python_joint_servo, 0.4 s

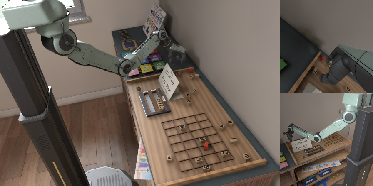R joints -35 42 64 -19 -75 31, 719 393 964, -1 -1 -100, 100 6 -1, 31, tips 19 22 148, 19 91 149, 8 53 89, -13 49 80. Torso joints 704. Base. Camera 280 -1024 1802, 9 81 -58, 98 -19 -12
arm.servo_j([-0.615, 0.725, 1.120, -0.334, -1.302, 0.549])
arm.gripper.move(0.031)
arm.move_thumb(0.019, 0.022, 0.148)
arm.move_index(0.019, 0.091, 0.149)
arm.move_middle(0.008, 0.053, 0.089)
arm.move_ring(-0.013, 0.049, 0.080)
torso.move(0.704)
base.move(0.000, 0.000, 0.000)

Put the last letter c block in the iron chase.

arm.servo_j([-0.620, 0.737, 0.924, -0.363, -1.116, 0.626])
arm.move_thumb(0.019, 0.021, 0.148)
arm.move_index(0.019, 0.090, 0.149)
